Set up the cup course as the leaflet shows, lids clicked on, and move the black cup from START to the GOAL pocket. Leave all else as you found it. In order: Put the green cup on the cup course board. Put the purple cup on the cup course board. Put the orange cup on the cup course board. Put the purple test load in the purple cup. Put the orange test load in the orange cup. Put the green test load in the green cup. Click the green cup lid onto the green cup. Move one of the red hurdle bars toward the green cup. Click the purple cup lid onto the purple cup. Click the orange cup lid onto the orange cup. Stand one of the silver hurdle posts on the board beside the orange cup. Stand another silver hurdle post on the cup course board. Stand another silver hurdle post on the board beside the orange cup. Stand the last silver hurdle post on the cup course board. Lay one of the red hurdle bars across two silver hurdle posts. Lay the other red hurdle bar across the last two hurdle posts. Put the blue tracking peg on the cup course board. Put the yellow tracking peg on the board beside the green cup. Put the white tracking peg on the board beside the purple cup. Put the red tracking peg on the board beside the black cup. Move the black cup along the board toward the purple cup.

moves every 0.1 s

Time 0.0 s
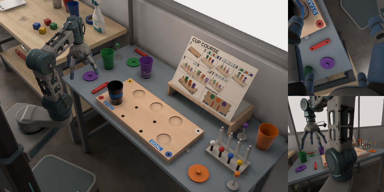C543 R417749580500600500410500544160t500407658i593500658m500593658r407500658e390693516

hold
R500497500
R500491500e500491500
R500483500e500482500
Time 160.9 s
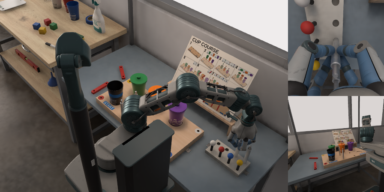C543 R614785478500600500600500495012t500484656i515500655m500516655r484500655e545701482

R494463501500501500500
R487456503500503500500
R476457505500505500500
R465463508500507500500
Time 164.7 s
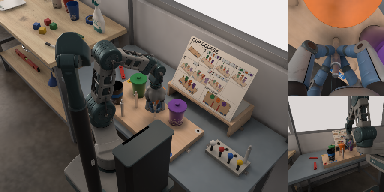C543 R515781532500600500567500426012t500484656i515500655m500516655r484500655e464674501

R500506500
R500506500
R500505499
R500505500
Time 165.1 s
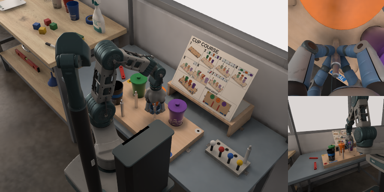C543 R515783532500600500567500426012t500484656i515500655m500516655r484500655e466675502

R500505500
R500505500
R500505500
R500506500
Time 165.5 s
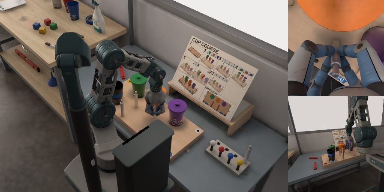C543 R515786532500600500567500426012t500484656i515500655m500516655r484500655e467675503

R500504500
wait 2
Rt500509496i486500493m500486493r514500493
Rt500504498i494500497m500494497r506500497
Rt500499500i501500500m500501500r499500500
Rt500497500i503500500m500503500r497500500
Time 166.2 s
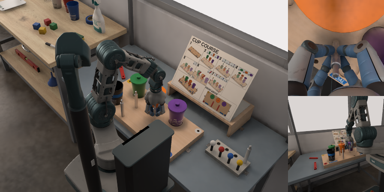C543 R515787532500600500567500426014t500483656i516500656m500516656r483500656e468675503

Rt500497500i503500500m500503500r497500500
hold
Ri502500500
Rt500498500i502500500m500502500
Rt500497501i503500501m500503501r498500501
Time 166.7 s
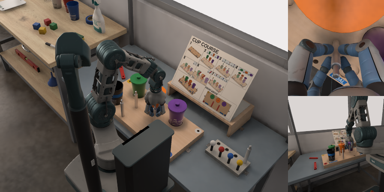C543 R515787532500600500567500426020t500480656i520500656m500519656r480500656e468675503

Rt500497501i503500501m500503501r497500501
Ri503500501m500503501
Rt500498501m500502501r497500501
R500496500i502500501
R500485500
